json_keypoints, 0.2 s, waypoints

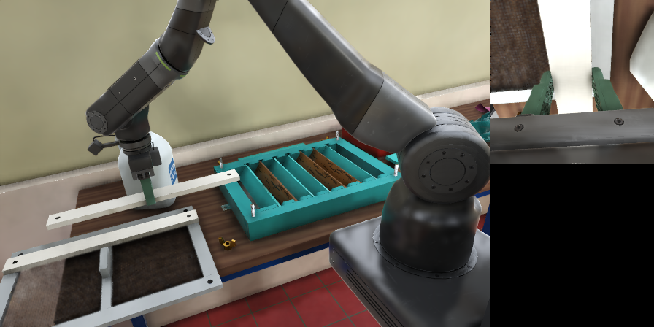R 454 448 115, 0 0 -100, 100 0 0, 42. Base. Camera -301 420 533, 86 -25 -45, -33 -94 -9
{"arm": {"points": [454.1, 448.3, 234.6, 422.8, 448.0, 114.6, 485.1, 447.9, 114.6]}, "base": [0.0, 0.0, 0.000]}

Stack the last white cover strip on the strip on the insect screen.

{"arm": {"points": [454.6, 511.3, 234.5, 428.2, 511.8, 114.5, 480.9, 511.8, 114.4]}, "base": [0.0, 0.1, 0.000]}
